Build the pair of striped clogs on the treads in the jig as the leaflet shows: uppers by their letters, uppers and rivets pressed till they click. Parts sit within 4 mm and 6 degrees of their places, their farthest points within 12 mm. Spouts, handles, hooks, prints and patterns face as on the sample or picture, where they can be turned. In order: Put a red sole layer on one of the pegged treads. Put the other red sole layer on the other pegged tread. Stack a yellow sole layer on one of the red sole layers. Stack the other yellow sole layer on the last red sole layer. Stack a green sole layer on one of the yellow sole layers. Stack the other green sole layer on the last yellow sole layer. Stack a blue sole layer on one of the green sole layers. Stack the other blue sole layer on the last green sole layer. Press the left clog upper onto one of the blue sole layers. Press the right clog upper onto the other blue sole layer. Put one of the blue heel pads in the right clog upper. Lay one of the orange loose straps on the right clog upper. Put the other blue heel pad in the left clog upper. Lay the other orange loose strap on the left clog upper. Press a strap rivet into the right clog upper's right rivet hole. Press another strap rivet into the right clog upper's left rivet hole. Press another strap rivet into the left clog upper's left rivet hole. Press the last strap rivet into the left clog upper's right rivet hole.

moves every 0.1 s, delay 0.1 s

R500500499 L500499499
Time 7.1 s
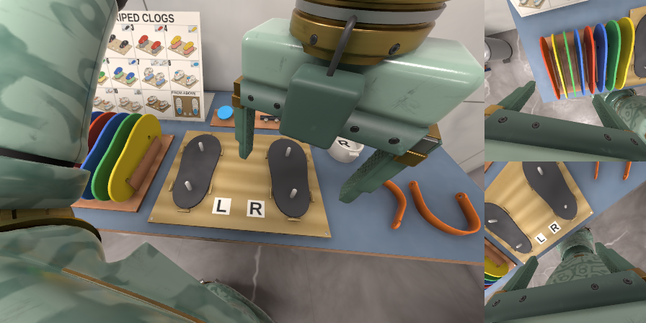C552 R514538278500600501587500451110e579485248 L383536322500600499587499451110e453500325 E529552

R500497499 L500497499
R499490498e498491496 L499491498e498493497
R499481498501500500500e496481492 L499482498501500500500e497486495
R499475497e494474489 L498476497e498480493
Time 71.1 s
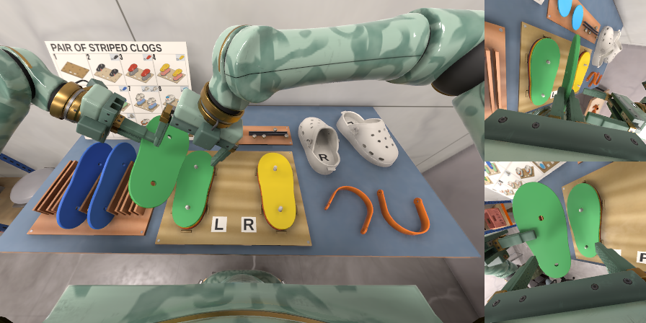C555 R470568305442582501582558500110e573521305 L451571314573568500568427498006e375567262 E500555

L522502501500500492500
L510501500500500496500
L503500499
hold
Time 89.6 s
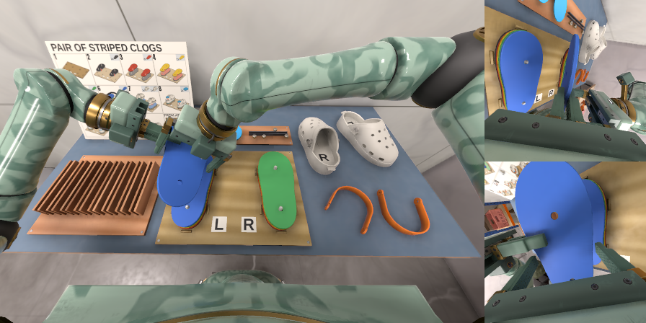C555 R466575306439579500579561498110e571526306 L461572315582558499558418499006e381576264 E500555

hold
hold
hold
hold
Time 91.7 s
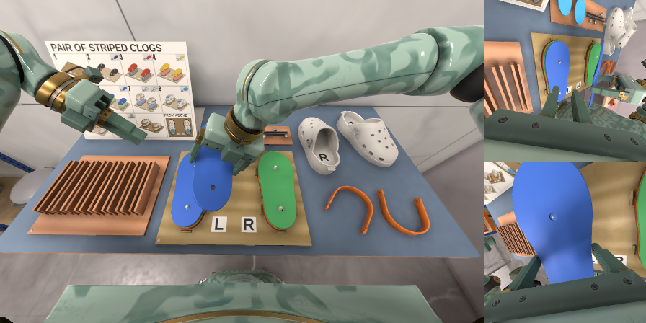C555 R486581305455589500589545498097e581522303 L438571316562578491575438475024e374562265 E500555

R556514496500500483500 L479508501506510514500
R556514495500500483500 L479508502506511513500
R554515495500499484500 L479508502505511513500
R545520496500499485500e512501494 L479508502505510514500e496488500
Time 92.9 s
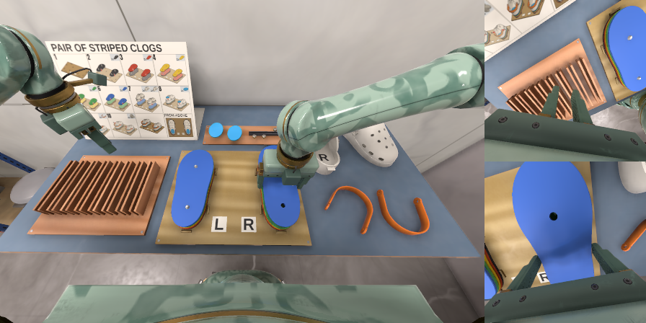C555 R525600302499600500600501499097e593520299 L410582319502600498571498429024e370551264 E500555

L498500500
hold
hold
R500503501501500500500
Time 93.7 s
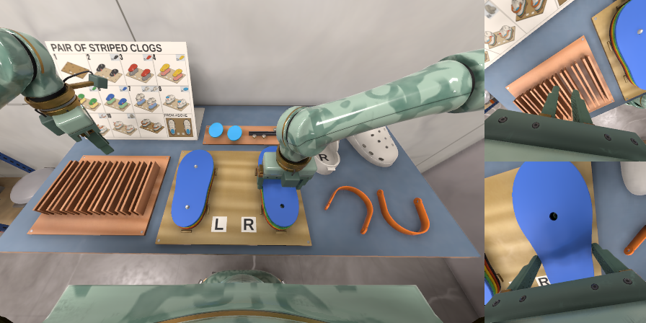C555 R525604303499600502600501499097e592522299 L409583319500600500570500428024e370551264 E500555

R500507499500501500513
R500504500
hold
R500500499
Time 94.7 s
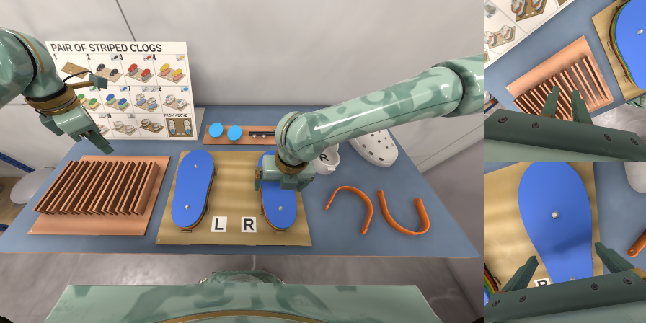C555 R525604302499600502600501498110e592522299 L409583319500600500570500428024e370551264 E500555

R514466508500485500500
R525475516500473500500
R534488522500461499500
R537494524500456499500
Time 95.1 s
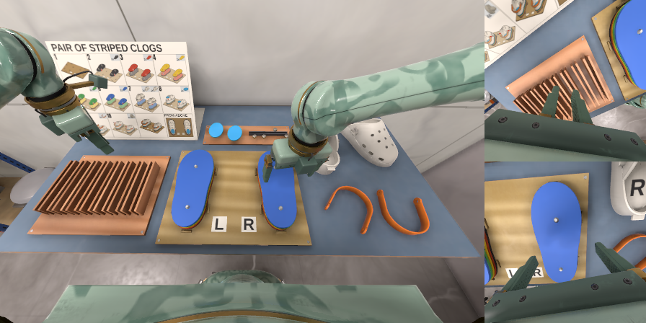C555 R534592308498600502595501530110e604519292 L409583319500600500570500428024e370551264 E500555

R537494523501455499500
R537493523501455499500
R537494523501455498500
R537494524501455498500
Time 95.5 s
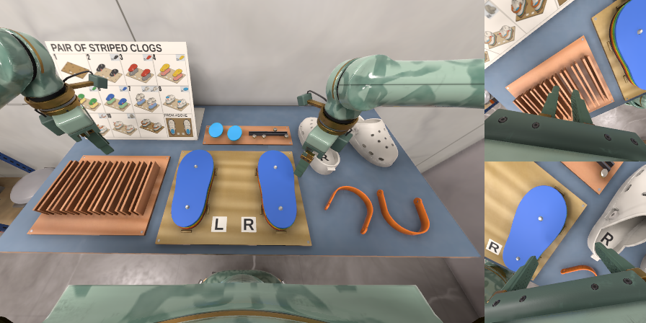C555 R550589318498600501555500584110e615525284 L409582319500600500570500428024e370551264 E500555

R538493524501455498500
R539493525502456498500
R540493525502456497500
R540493526502455497500
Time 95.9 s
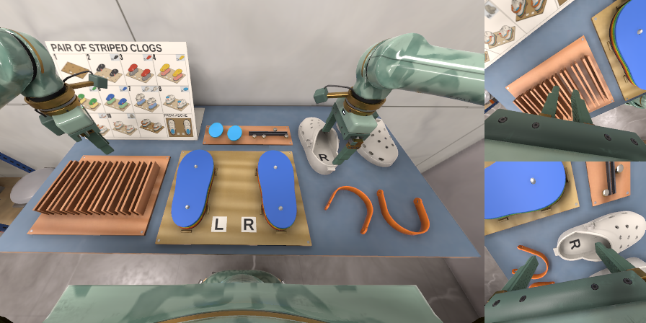C555 R567586329500600502489498599110e620530279 L409582319500600500570500428024e370551264 E500555

R539493527503455497500
R538493526504455497500
R537493525504455497500
R537493525504455497500
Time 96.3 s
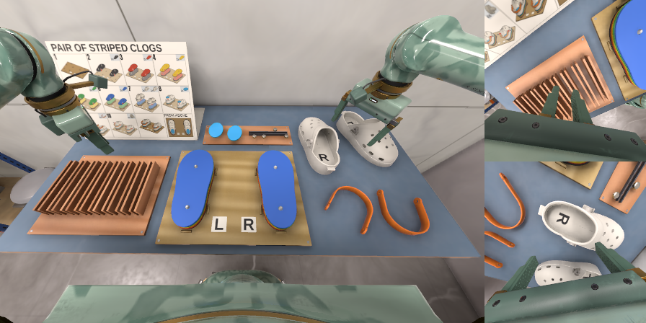C555 R583583339501600505435497576110e622533277 L409583319500600500570500428024e370551264 E500555

R536493525505456497500
R536493525505456497500
R536493525505457497500
R532494523505461497500
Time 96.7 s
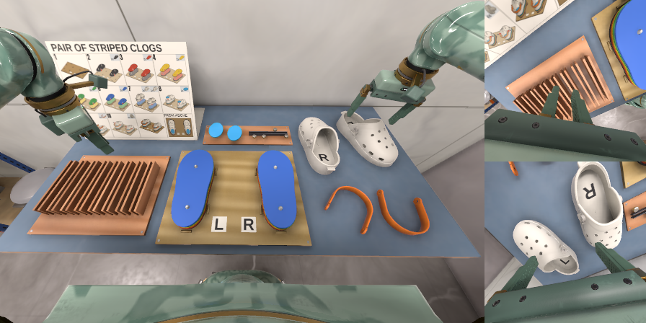C555 R599580350499599511402497517110e622537276 L409582319500600500570500428024e370551264 E500555

R527495520504468497500e494500508
R518495514503478498500
R510496509502487499500
R504498504501494499500
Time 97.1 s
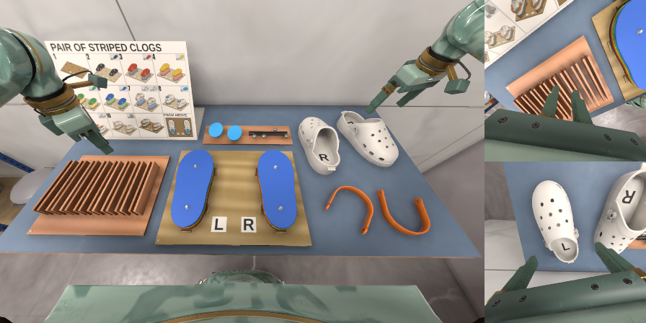C555 R612578358496599515406501467110e619537280 L409582319500600500570500428024e369550264 E500555

hold
R500500500501500500500
hold
hold
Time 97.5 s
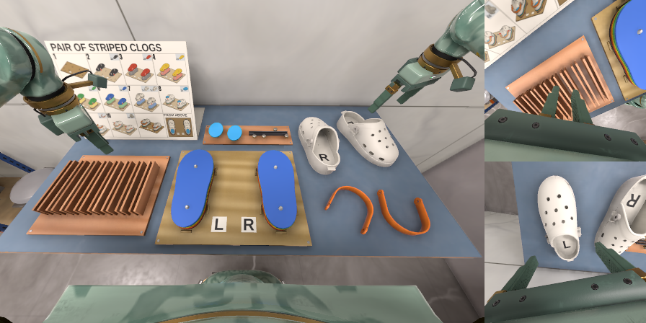C555 R613578359496599515407501464110e619537280 L409582319500600500570500428024e370550264 E500555

R500506501498500499500
R500516503496500498500
R499529506492500497500
R499539508490500496500
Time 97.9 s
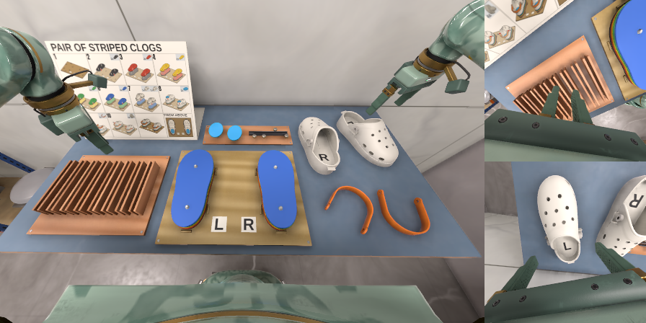C555 R613583360497599511407502464110e615540284 L409582319500600500570500428024e370550264 E500555

R499539506493499497500
R500532503497499498500
R501524501499500499500
R500517500
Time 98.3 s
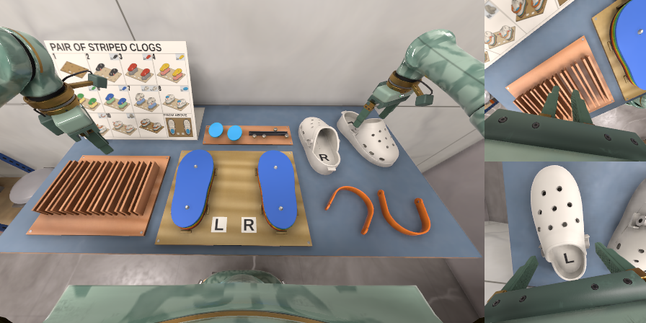C555 R613597362501600501407501463110e609544289 L409582319500600500570500428024e370550264 E500555

R500508500
R500502500500500500481
hold
hold
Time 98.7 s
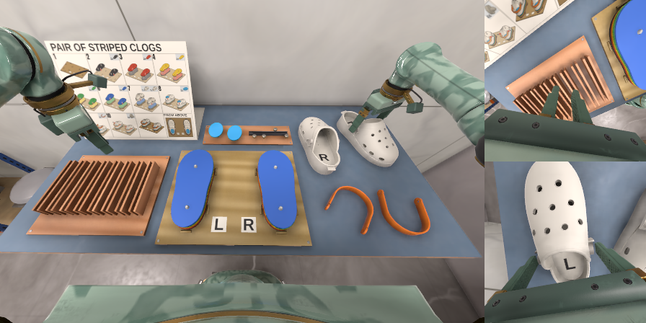C555 R613602363501600501407501463095e607546290 L409582319500600500570500428024e369550264 E500555

hold
hold
R500499499500500500494
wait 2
R500498499
R500491500
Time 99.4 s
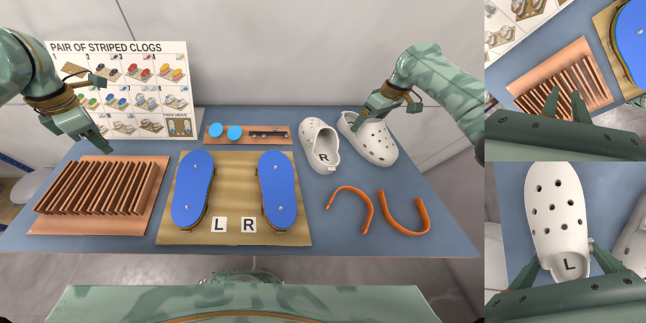C555 R613602362501600501407501463096e608546290 L409582319500600500570500428024e369550264 E500555

R500481500
R500467499
R499455498
R497449497500502500500e502474500
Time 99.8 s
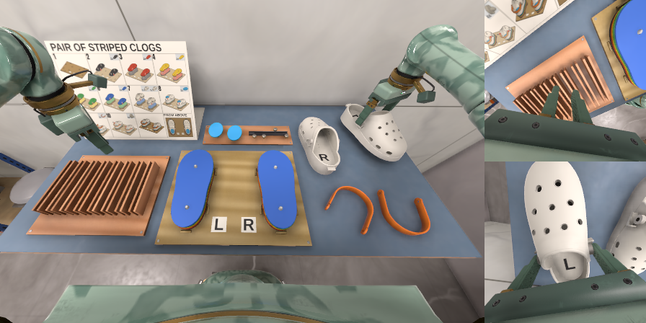C555 R613589362501600501407501463096e609541290 L409582319500600500570500428024e369550264 E500555

R492449496500505500500e501472500
R479456491500513500500
R466468485499521500500
R458483481499527501500
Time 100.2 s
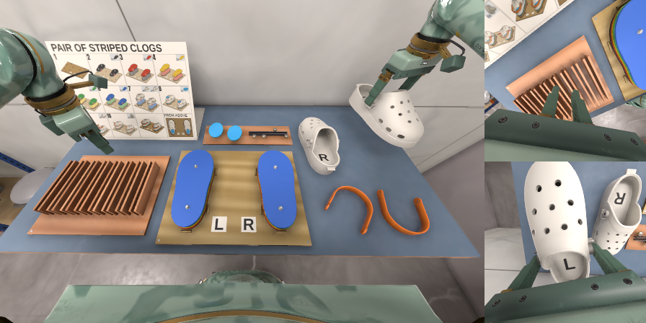C555 R604570359502600501402502482096e611531288 L409583319500600500570500428024e370551264 E500555

R453496478500531501500
R451503477499534501500
R450505477499535501500
R449505478499535501500
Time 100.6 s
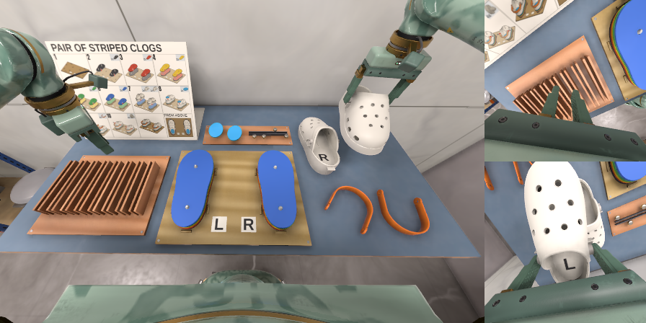C555 R586570351501600501403501525096e613528286 L409582319500600500570500428024e370551264 E500555

R449504478499535501500
R450504477500535501500
R450505477500534501500e488483507
R450505478499534501500e484484510
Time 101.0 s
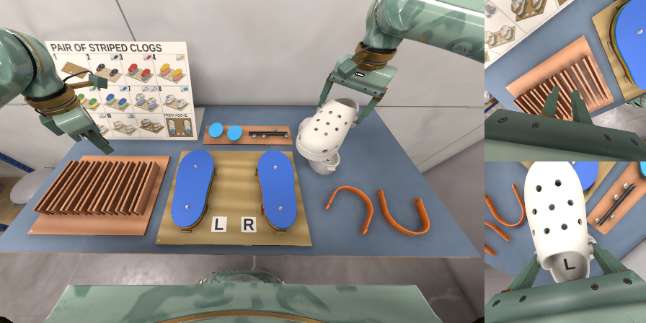C555 R561573340501600501434500575096e610522288 L409583319500600500570500428024e370551264 E500555

R450505478499533501500e479485513
R449505478500532501500
R450503478500532501500
R450504478500533501500
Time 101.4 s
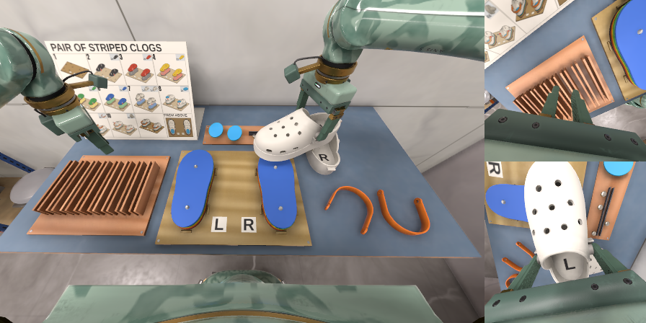C555 R539574331501600500479500598096e600514293 L409582319500600500570500428024e370551264 E500555

R450504478500532501500
R450504479500532501500
R450504479500533500500
R450504479500533501500
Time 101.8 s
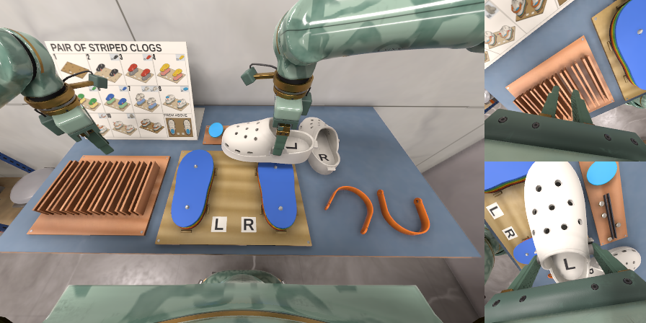C555 R517576322501600500529499596096e583506298 L409582319500600500570500428024e370551264 E500555

R451504479500534501500
R451504479499535501500
R450503478500535501500
R450503478500535501500
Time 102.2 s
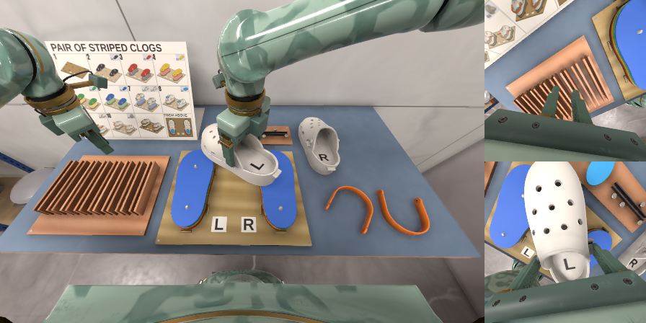C555 R496578313501600500573500568096e561499299 L409582319500600500570500428024e370551264 E500555

R450503479500535501500
R450504479500535501500
R450504479501533501500e453505492
R455505481501528501500e462515497
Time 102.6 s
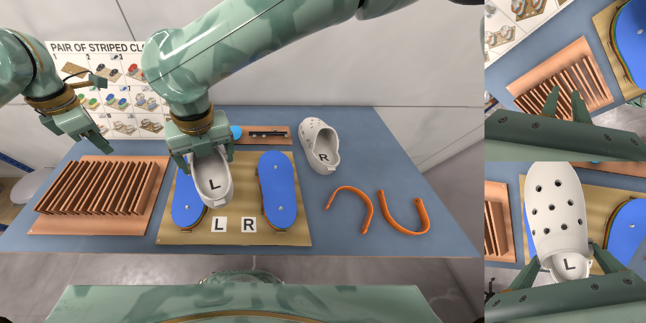C555 R477580305501600500596499528096e544496295 L409582319500600500570500428024e370551264 E500555

R462508484500523502500e471518499
R477511490500514502500e483519503
R492513496500505501500e496518507
R499509500e501512506
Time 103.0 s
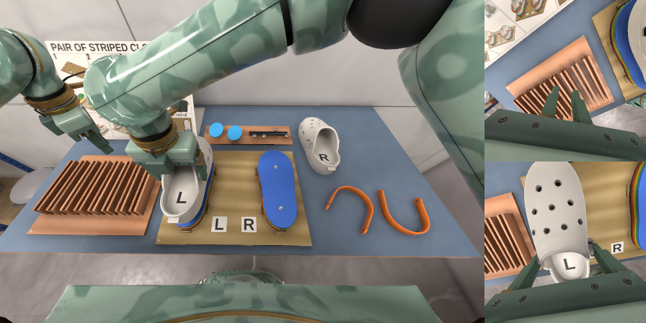C555 R463585299500600500600500499096e531505296 L409582319500600500570500428024e370550264 E500555

R500503500
hold
hold
R500504500
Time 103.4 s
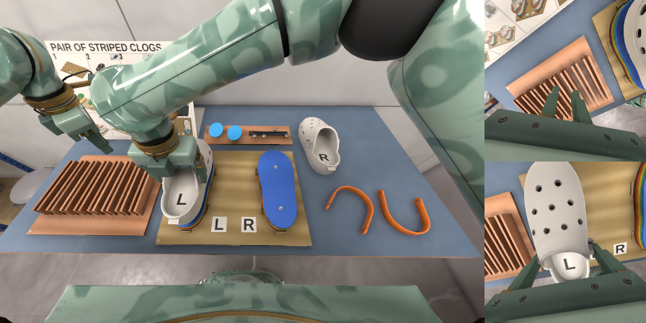C555 R463586300499600500600501499096e531506296 L409582319500600500570500428024e370550264 E500555

R500509501e500513506
R499510500e503515506
R500509500e502512505
R500508499500499500500e500509503
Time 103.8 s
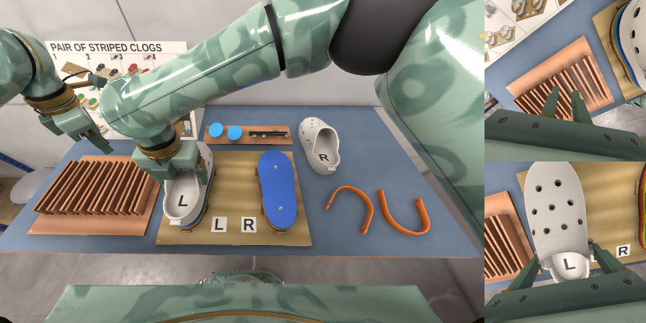C555 R463590300499600500600501499096e531511298 L409582319500600500570500428024e370550264 E500555

R500507499e498505501
R500508499
R500510499
R500514499
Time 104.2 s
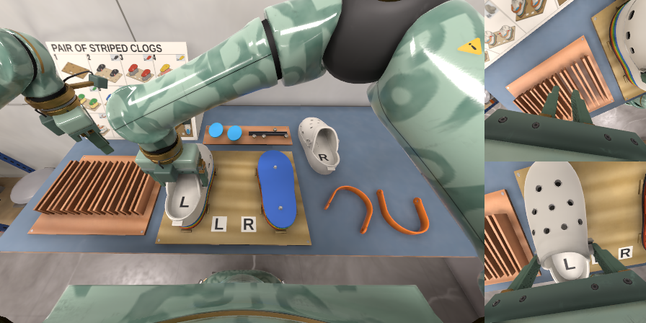C555 R463592301499600501600501500096e530513299 L409582319500600500570500428024e370551264 E500555

R500516499499500500500
hold
hold
R500513499
R500510499
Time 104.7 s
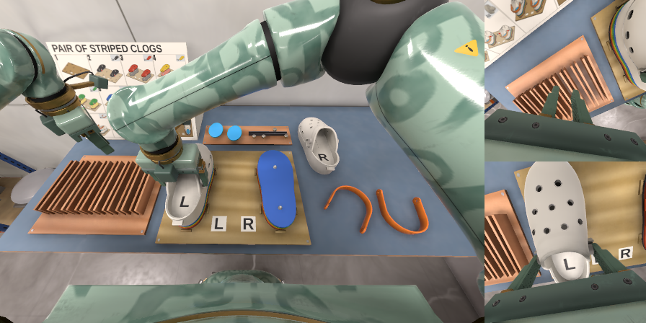C555 R463593301499600501600501500096e530513299 L409583320500600500570500428024e369551264 E500555

R500506499
R500502499
R500498499
R500496499
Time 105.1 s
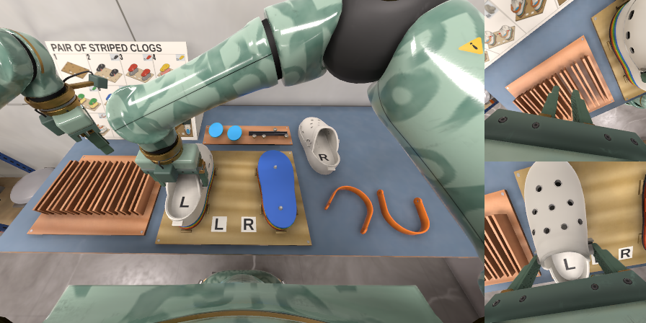C555 R463592300499600501600501500096e530512299 L409582319500600500570500428024e370551264 E500555

R500496499
R500497499
hold
hold
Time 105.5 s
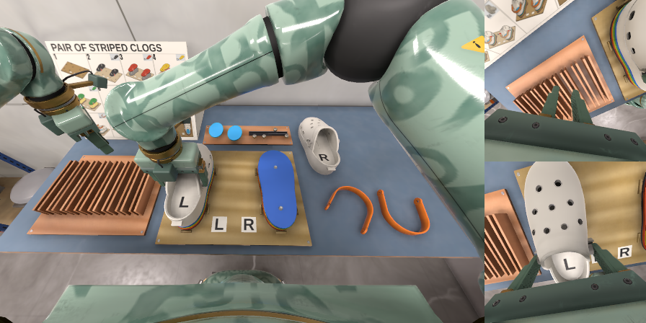C555 R463591300499600500600501500096e531512299 L409582319500600500570500428024e370551264 E500555

R501500500
R501502500
hold
R500500500500500500514
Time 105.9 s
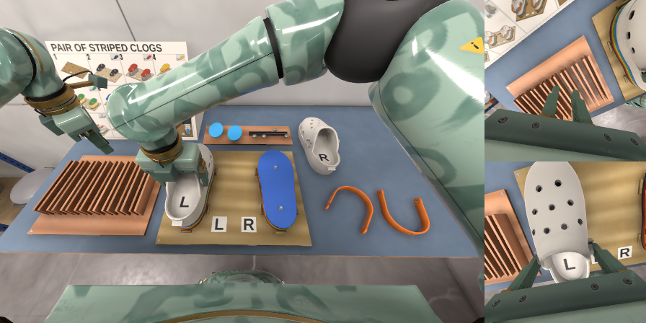C555 R463592300499600500600501500096e531513299 L409582319500600500570500428024e370551264 E500555

hold
hold
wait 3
R501499499
R501492499
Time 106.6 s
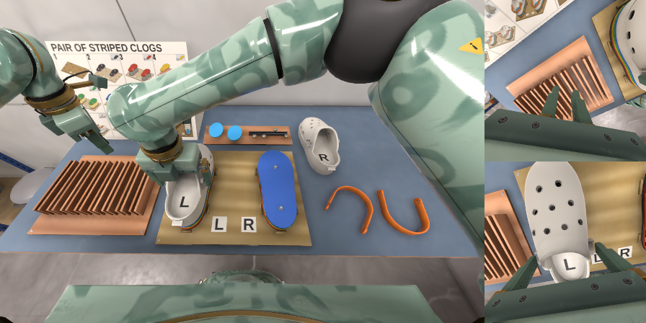C555 R463592300499600500600501500110e531513299 L409582319500600500570500428024e370551264 E500555

R501482500
R505468502
R512461505
R527471512499500500500
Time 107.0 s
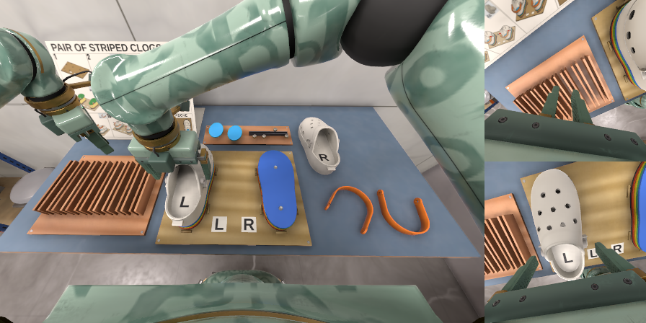C555 R466579301499600500600501500110e535505298 L409582319500600500570500428024e370551264 E500555

R542488519498500500500
R549497522
R550501521498500499500 L501499500500501500540
R550502521498500499500 L506498504500503500540
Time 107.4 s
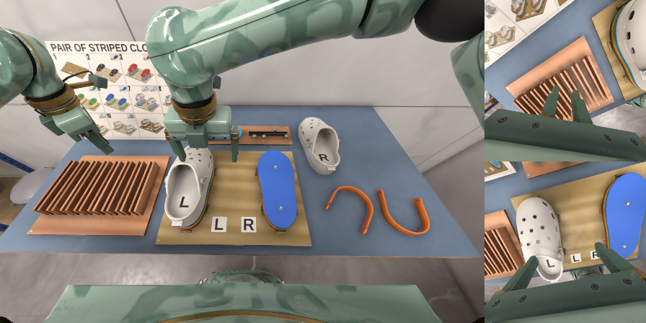C555 R485576310499600497600501500110e555504301 L409582319500600500569500428037e370551264 E500555

R551502522498500499500 L514498510500505500540e507496515
R551502522498500500500 L526497518500508500540e513494525
R551502522498500500500 L535495525500512501500e521494535
R551502522498500499500 L540494529501514501500e528495539
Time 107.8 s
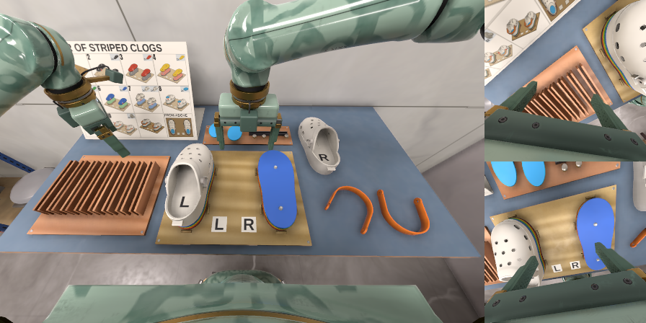C555 R508577320498600494600502500110e575507301 L419581327500600499560500420104e376549275 E500555

R550502521498500499500 L543494530501515500500e531493538
R549501521498500499500 L544494531500515499500
R550501522498500499500 L544494532500516500500
R550501522 L544494532501516500500e541493532
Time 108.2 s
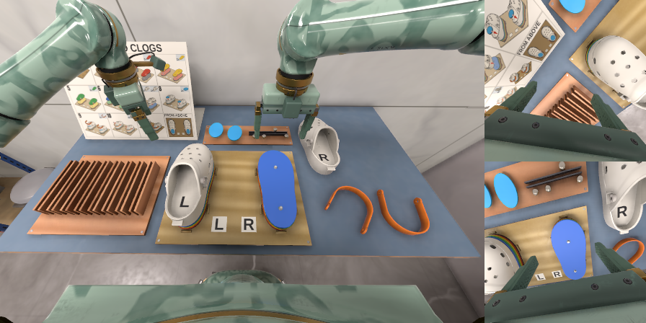C555 R530578329499600491600501500110e591511297 L438579341500600499540499408104e392546292 E500555

R550501521499500500500 L544494531501515499500e544494529
R549501521498500500500 L544494531501515499500
R548501522498500499500 L544495531501516500500
R548501521499500499500 L543498532501515500500e555494518
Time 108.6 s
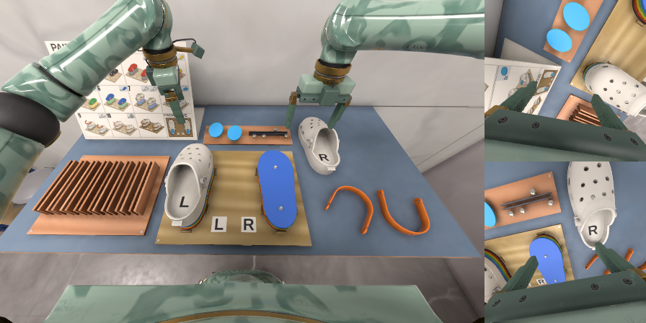C555 R552578339499599488600501500110e601515293 L457576355500600499516499401104e414543303 E500555

R544501519499500499500 L541504530501514499500
R533500514 L533521523501512500500
R521501509499500500500 L522538515501508500500
R509500504 L510547508
